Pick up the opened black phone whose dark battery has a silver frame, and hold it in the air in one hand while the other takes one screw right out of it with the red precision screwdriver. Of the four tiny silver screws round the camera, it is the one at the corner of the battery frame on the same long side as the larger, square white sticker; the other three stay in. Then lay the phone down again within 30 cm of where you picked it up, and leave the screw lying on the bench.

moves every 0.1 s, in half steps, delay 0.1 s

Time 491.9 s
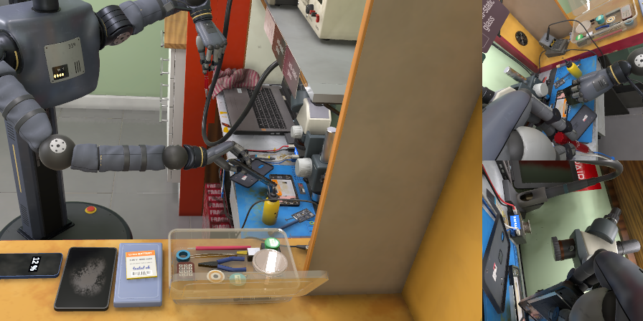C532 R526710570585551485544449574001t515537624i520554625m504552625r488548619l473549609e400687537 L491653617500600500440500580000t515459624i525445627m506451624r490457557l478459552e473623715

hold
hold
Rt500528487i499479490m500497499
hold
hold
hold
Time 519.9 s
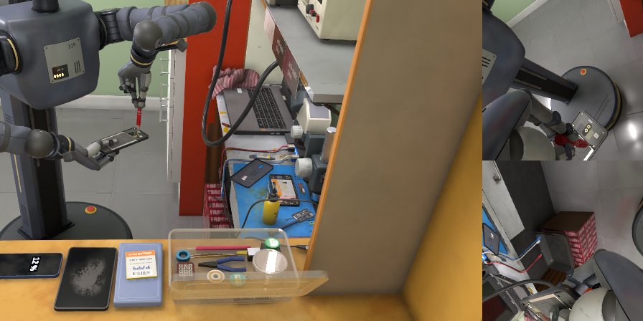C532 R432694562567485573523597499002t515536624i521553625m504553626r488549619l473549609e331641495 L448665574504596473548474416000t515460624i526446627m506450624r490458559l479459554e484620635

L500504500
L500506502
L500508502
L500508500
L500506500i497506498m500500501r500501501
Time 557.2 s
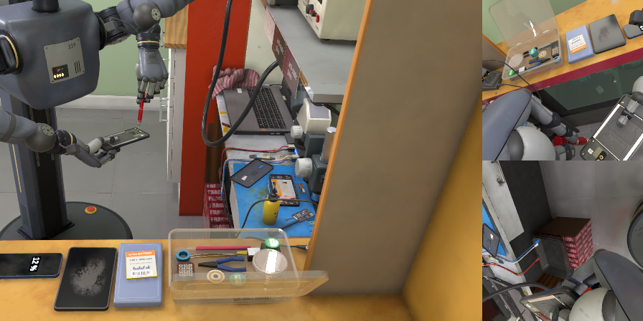C532 R433692561565491575521597494001t515536624i521553625m504553625r489550620l473549609e338628496 L449662575486599505466491593000t515460625i525448626m506451624r490458559l478460553e482603669

L500500500490602481500
L500500500490602481500
Rt503530487 L500500502492604482500e520550476
L500502502492604482500
L500500500490604483500e511538455
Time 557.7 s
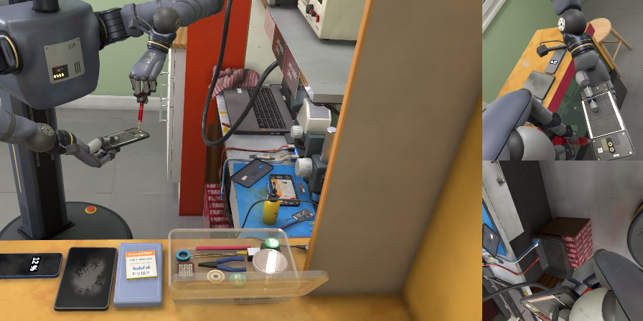C532 R433692561565491575521597494001t515536624i521553625m504553625r489550620l473549609e338628496 L450662575507600501556496583000t515460625i525448626m506451624r490458558l478459552e489618668

L500500500490602483500
L500500500490602481500e501520445
L500500502492602482500
L498500501492602482500t501492497m500501499
L500502500492602482500t501491497m500502499e490504442
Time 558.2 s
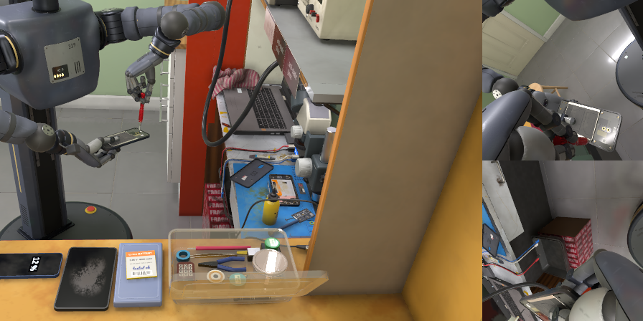C532 R433692561565491575521597494001t515536625i521553625m504553625r489550620l473549609e338628496 L450662575515597480599486504000t515460625i525448626m506451624r490458558l478459552e491626654

L500500500490602481500
L500500500492600482500e487498452
L500500500494582484500
L500500500495558488500
L500500500497530495500t500492497m500501499
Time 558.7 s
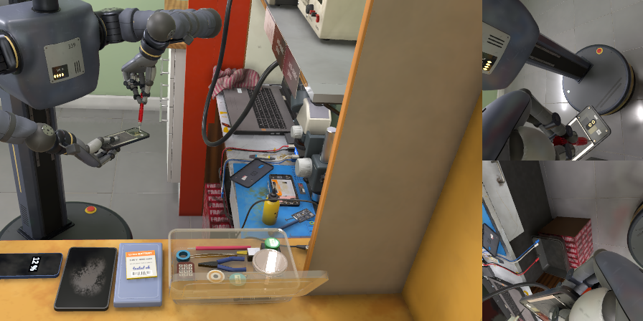C532 R433692561565491575521597494001t515536625i521553625m504553625r489550620l473549609e338628496 L450662574504593464562469428000t515460625i525448626m506451624r490458558l478459552e488627641

L500502500500510498500t500493498l501500501
Lr500500501
L500500502i499504499l501501501
hold
hold
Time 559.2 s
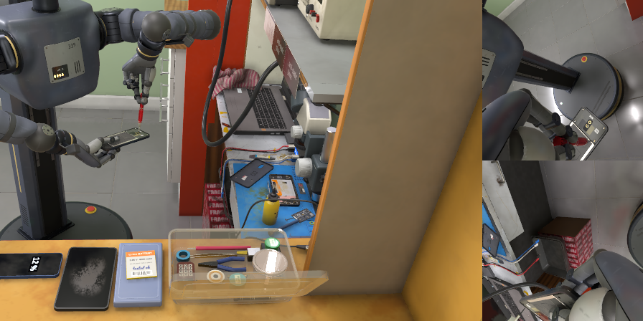C532 R433692561565491575521597494001t515536625i521553625m504553625r489550620l473549609e338628496 L450662574501593463550467420000t514460625i525448626m505451624r490458559l479459553e487627639

L500502500
L500504498
L499506498
L498506500
hold
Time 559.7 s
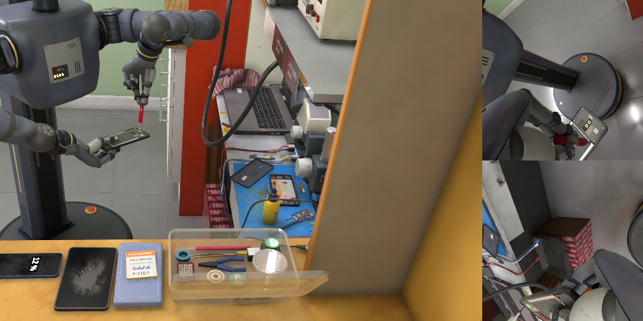C532 R433692561565491575521597494001t515536625i521553625m504553625r489550620l473549609e338628496 L450663574501593463551467420000t515459625i526447626m506450624r490458559l479460553e487628639

hold
hold
L500500502
L499502504
hold
L500502502
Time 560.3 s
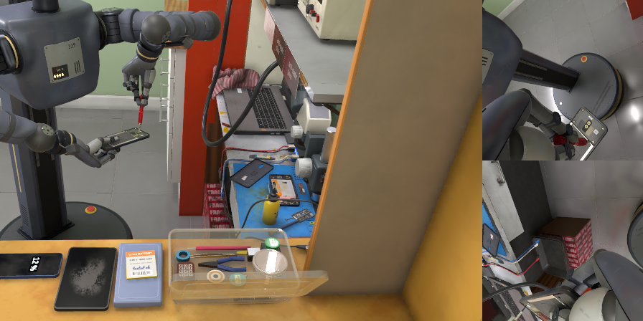C532 R433692561565491575521597494001t515536625i521553625m504553625r489550620l473549609e338628496 L449664574501593463551467420000t515459625i526447626m506450624r490458559l479460553e488628639

hold
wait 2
L500500500
L500502500
L500504500
L500506500
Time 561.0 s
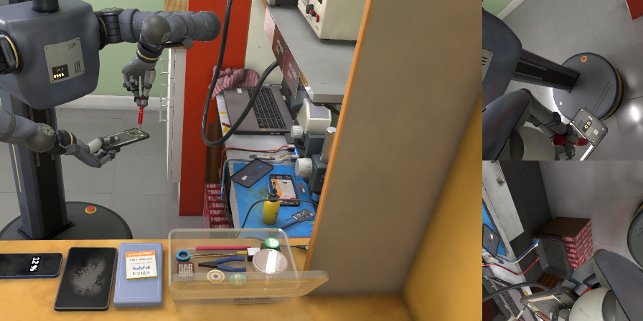C532 R433692561565491575521597494001t515536625i521553625m504553625r489550620l473549609e338628496 L450664574501593463551467420000t515459625i526447626m506450624r490458559l479460553e488628639

Rt503530486i498478489m500497499 L500506500
L500506500e500496502
L498508500
L498508500
hold
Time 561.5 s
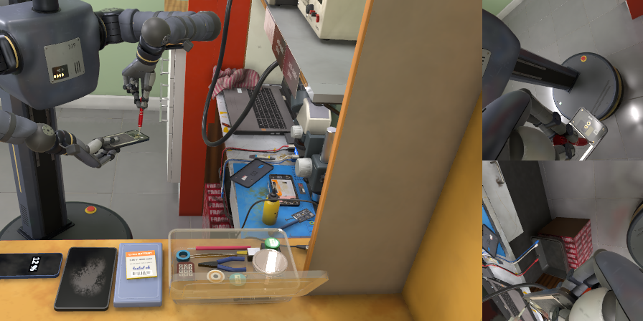C532 R433692561565491575521598493002t516537624i521554626m504553626r489549619l473549609e338628496 L449666574501593463551467420000t515459625i526447626m506451624r490458559l479460553e488628640

L500506500t501492497i498505498
L500506500t501491497
Lr499500499l500499499
Lt501493498i497507498
hold
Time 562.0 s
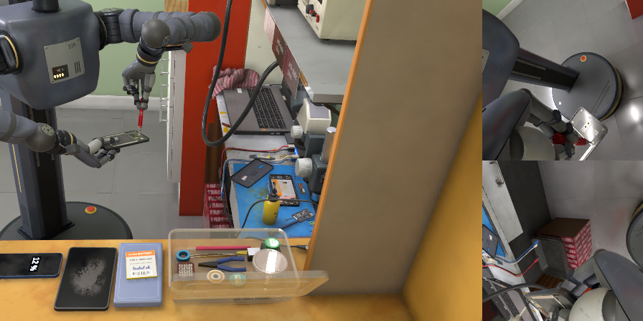C532 R433692561565491575521598493002t516537624i521554626m504553626r489549619l473549609e338628496 L449666574501593463551467420000t515458624i526448626m506451624r490458559l479460553e488629639

Lr500500499
hold
L500502500500498500500
L500502500500494502500
Rm500496498r500499500 L498502500500488502500
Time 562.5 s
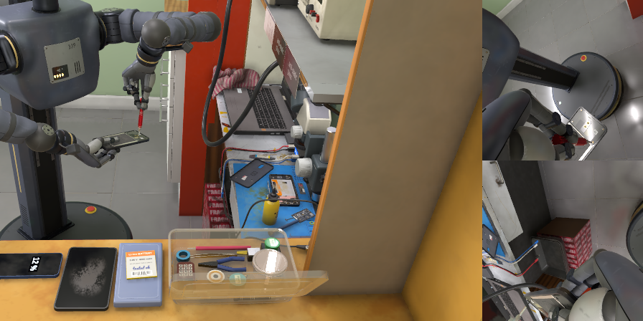C532 R433692561565491575521598493002t516537624i521554626m504553626r489549619l473549609e338628496 L450666574502593463552467421000t515459624i525448626m505452623r490458558l478459552e488629640

L498504500501478504500
L500502500503472505500
L500502500503470505500
Rr500497499 L498502500502470507500
L498502500502468507500e504498516
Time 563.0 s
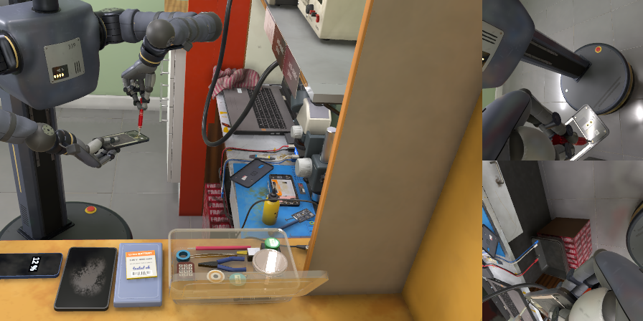C532 R433692561565491575521598493002t516537624i521554626m504553625r489549620l473549609e338628496 L450667574506593465569471434000t515459624i525449626m505451623r490458558l478459552e489630642

L500502500501468504500
L500502500501470504500
L500504502502470507500
L500502500502468507500
L498502500503470505500
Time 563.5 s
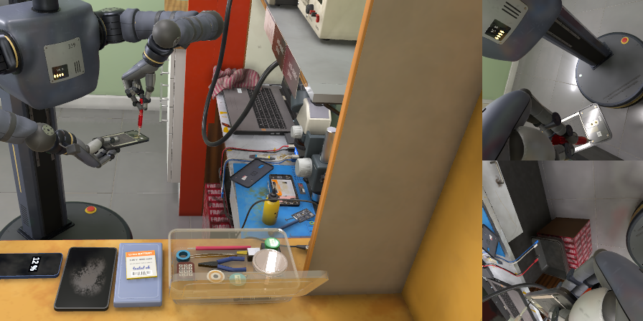C532 R433692561565491575521598493002t516537624i521554626m504553625r488549620l473549609e338628496 L450667574510595469586476455000t514459624i525449626m505451624r490458558l478459552e490630646

L498502500501476504500
L500502500501482504500
L500502502500490502500
L498502500500496500500
L498500500e499490504
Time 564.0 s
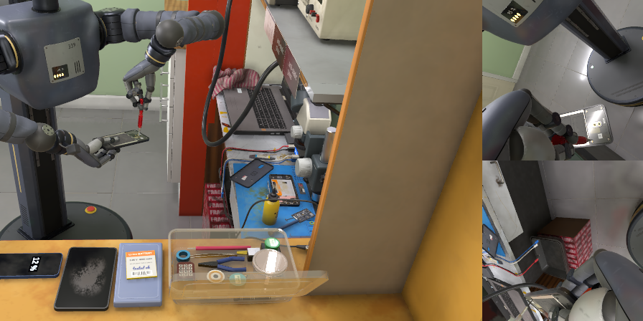C532 R433692561565491575521598493002t516537624i521554626m504553625r488549620l473549609e338628496 L450667574513595472593479470000t514459624i525449626m505451624r490458558l478459552e491630649

Rt501529486i499477488r501497499 Le500494502
hold
hold
L500500500
L500496500
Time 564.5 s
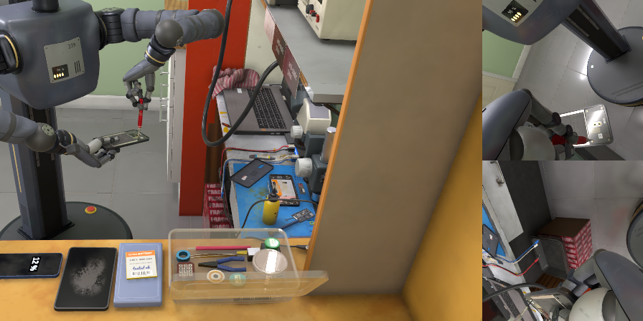C532 R433692561565491575521598493002t516537624i520554625m504553625r489549620l473549609e338628496 L450667574513595472593479471000t514459624i525449626m505451624r490458558l478459552e491629649

L500494502
L500492502
L500492502t501495498i498504498m501500500
L500492500r500500501l500500501
L500492500
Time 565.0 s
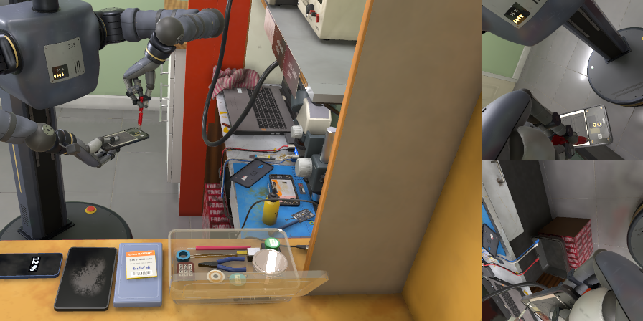C532 R433692561565491575521597493001t515537624i520554625m504553625r489549620l473549609e338628496 L450665574513595472593479470000t514459624i525449626m506451624r490458558l478459552e490629649

L500492500l500501501
hold
hold
hold
L500492500
Rm500497499 L500486500
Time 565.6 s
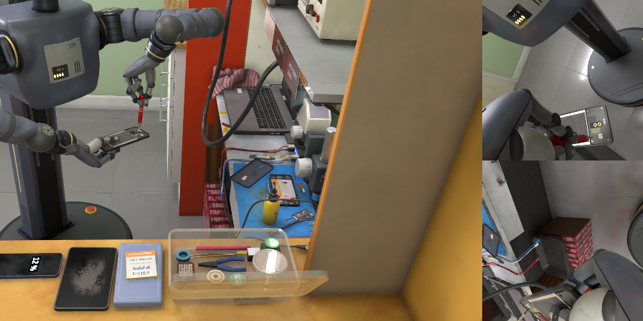C532 R433692561565491575521597494001t515537624i520554625m504553625r489549620l473549609e338628496 L450664574513595472593479470000t514459624i525449626m506451624r490458559l478460553e490628649

L498478500500498500500
L499470498501496502500
L501466494503488505500
L503468488507478506500e494478499
R498498500 L506474483510464509500e494480499
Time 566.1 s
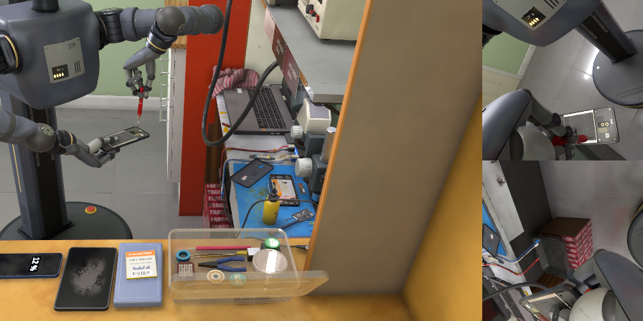C532 R433692561565491575521597494001t515537624i520554625m503553626r489549620l473549609e338628496 L450657573512596474595482476000t514459624i525449626m506451624r490458559l478460553e490626648

R495496497 L508482477511454513500e497490497
R493494494 L509488473515448516500e497492497
R492490492 L509488471515446516500e497490497
R487488486502500499500e475498502 L512490470513444516500e496492499
R483486484e462504503 L516494469513444516500e498492500
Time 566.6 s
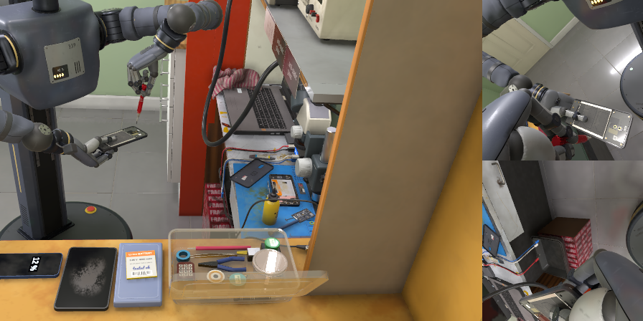C532 R431690559565490575521597494001t515537624i520554625m503553626r489549620l473549609e336626496 L452652567507599492598495520000t514459624i525449626m506451624r490458559l478460553e488622647

R480486483e454510503 L521498466509442513500e499492506
R478484480502500499500e449512506 L526502461506442508500e498490508
R477482478504502499500e444516509 L535506459503440505500e498488508
R477480478e442520510 L540510456500440502500t501493498i498505498l501500500e496486507
R477480478e441522512 L542512455500440498500m500501500
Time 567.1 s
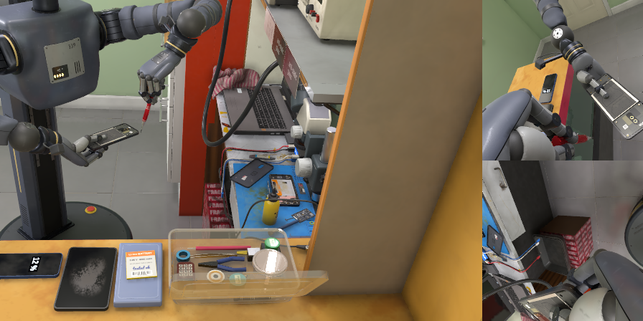C532 R426686554566488574522597496001t515537624i520554625m503553626r489549620l473549609e323629498 L459653557500600500573500568000t514459624i525449626m506451624r490458559l478460553e488619648

R475482475502500500500e443524515 L542512455501442496500t501492498r500500499l501499499
R475482475502500499500e449522516 L544510457500444492500l500499499
R477482478502500499500e451528517 L545510462501448486500
R476480480502502499500e450534520 L548508467506456477500
R476482480e452534521 L549506469510462469500
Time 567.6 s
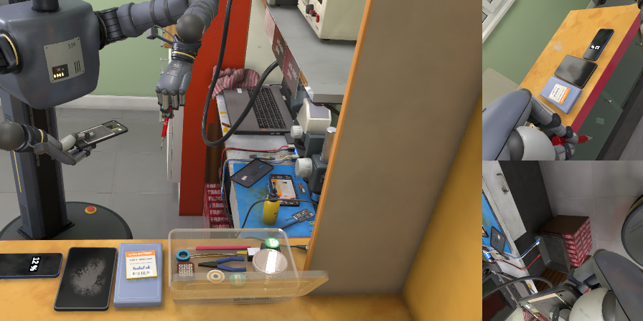C532 R419681547566487574522597497001t515537624i520554625m503553626r489549620l473549609e308635502 L472656546506600503530495595000t514459625i525449626m506451624r490458558l478459553e485612646

R480484481502500499500e463530517 L548504471513466464500
R483486484 L548504475515468463500
R487488486502500500500 L544506480515472465500
R490490489 L537504483512478470500
R491494494502500499500 L528502488508484477500
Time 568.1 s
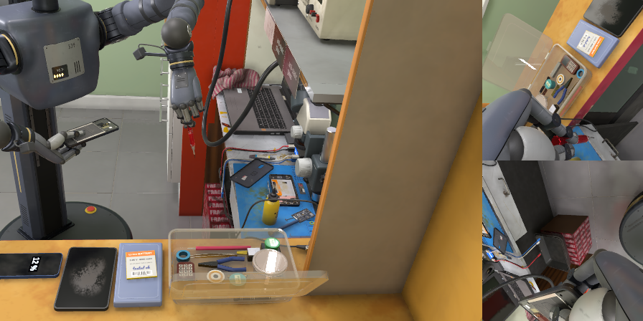C532 R414678543567486573522597499001t515537624i520554625m503553626r489550620l473549609e298642506 L485657539532592521496479598000t514459625i525449626m506451624r490458558l478459552e474602634

R495494497 L518500494506490485500
Lt501495498i498504499m501500500
R500498500t501528487i499478489r500495497 Lr500500501l501500501
L500500500l501501501
hold
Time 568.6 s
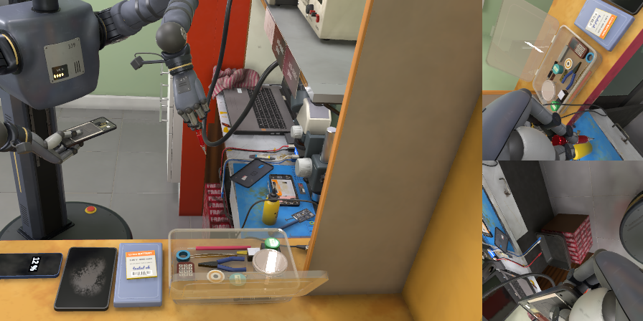C532 R413677542566484573523597500001t515537624i521554625m503553626r488549620l473549609e296644507 L489657538539588526488476596000t514459624i525449626m506450624r490458558l478459553e470600628

hold
R500508500e500512500 L500508500e498506500
R500522502e500526500 L500522502e498522500
R500538502e500538500 L500536500e500538500
R502546500e500542500 L500548500e502546500
